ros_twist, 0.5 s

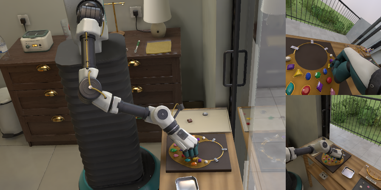R 361 -607 40, 17 -3 -98, 65 -75 13, 0, tips 21 44 80, 18 47 124, 6 43 74, -10 40 67, -22 39 60. Base. Camera 147 -1714 1086, 3 84 -54, 99 -10 -10

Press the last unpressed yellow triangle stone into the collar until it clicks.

twist: {linear: {x: 0.002, y: -0.001, z: 0.002}, angular: {x: 0.00, y: 0.00, z: 0.00}}
gripper: {position: 0.000}
thumb: {thumb_x: 0.000, thumb_y: 0.000, thumb_z: 0.000}
index: {index_x: 0.000, index_y: 0.000, index_z: 0.000}
middle: {middle_x: 0.000, middle_y: 0.000, middle_z: 0.000}
ring: {ring_x: 0.000, ring_y: 0.000, ring_z: 0.000}
little: {little_x: 0.000, little_y: 0.000, little_z: 0.000}
cmd_vel: {linear: {x: 0.000, y: 0.000}, angular: {z: 0.000}}
